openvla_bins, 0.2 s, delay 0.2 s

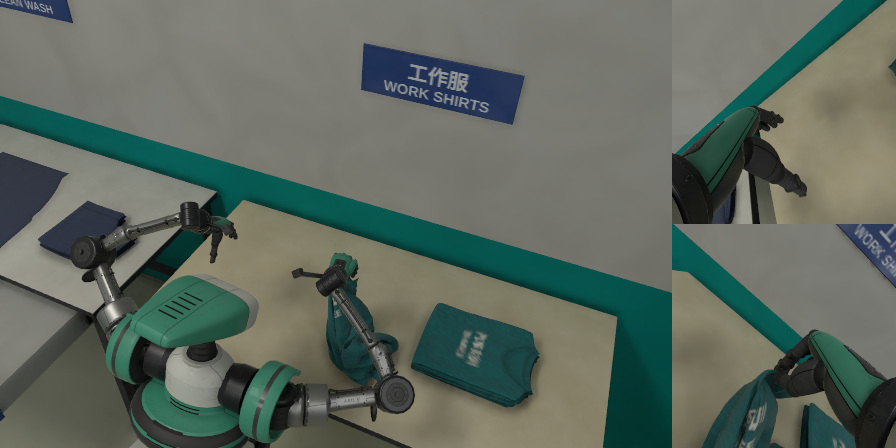R 10 156 1783, 7 47 88, 24 -86 45, 0, tips 16 36 125, 21 49 125, 8 51 126, -13 48 122, -28 49 109. L -341 70 1775, -2 76 65, -41 58 -70, 96, tips 15 12 123, 21 -106 124, 4 -106 125, -13 -107 122, -28 -104 102. Base. Camera 2336, 2 -76 -65

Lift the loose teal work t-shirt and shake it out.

125 116 119 135 128 126 0 128 128 128 128 128 128 128 128 128 128 128 128 128 128 128 126 125 125 133 137 126 255 128 128 128 128 128 128 128 128 128 128 128 128 128 128 128 128 128 128
